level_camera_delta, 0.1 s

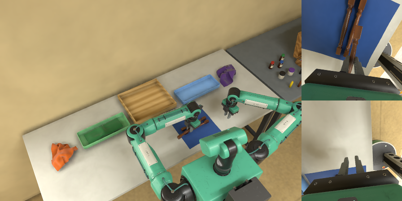R 478 1499 1114, 0 100 -1, 51 0 -86, 21. L 218 1495 1006, -1 100 0, 63 1 -78, 16. Base. Camera 1566, -2 77 64, 100 2 0

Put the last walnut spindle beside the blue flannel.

R500500500500500500500 L545507520500512499484 B500500500
